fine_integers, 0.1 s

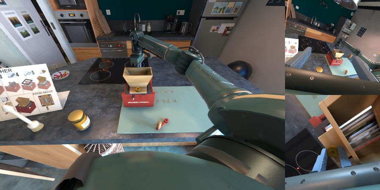R 616 -279 156, 0 0 -100, -67 74 0, 30. L 342 390 475, 58 -81 -7, -78 -58 22, 110. Base. Head -28 44. Camera 102 -38 493, 63 -34 -70, -47 -88 0
61590,-27891,15582,-11322,29303,6,2953,34223,39041,47550,17498,-6595,14533,11000,0,0,0,-4881,7687

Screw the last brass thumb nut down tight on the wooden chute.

61626,-28013,15582,-14326,27967,-187,4453,34215,39002,47568,17500,-6598,14533,11000,-8,6,0,-4877,7686
